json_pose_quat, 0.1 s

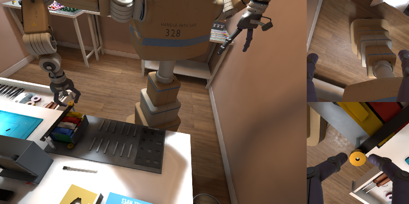R 88 -585 122, 0 0 -100, 19 -98 0, 33, tips 0 -25 146, 0 25 147. L 281 144 438, 0 0 -100, 0 -100 0, 126, tips 0 75 146, 0 -74 147. Base. Camera 682 -431 689, -61 33 -72, 38 92 11
{"right": {"position": [0.088, -0.585, 0.122], "rotation": [0.001, -0.995, -0.097, -0.001], "gripper": 0.033, "thumb": [0.000, -0.025, 0.146], "index": [0.000, 0.025, 0.147]}, "left": {"position": [0.281, 0.144, 0.438], "rotation": [0.001, -1.000, 0.000, 0.001], "gripper": 0.126, "thumb": [0.000, 0.075, 0.146], "index": [0.000, -0.074, 0.147]}, "base": [0.000, 0.000, 0.000]}

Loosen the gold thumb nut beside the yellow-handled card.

{"right": {"rotation": [0.001, -0.997, -0.073, 0.000], "thumb": [0.000, -0.026, 0.146]}}
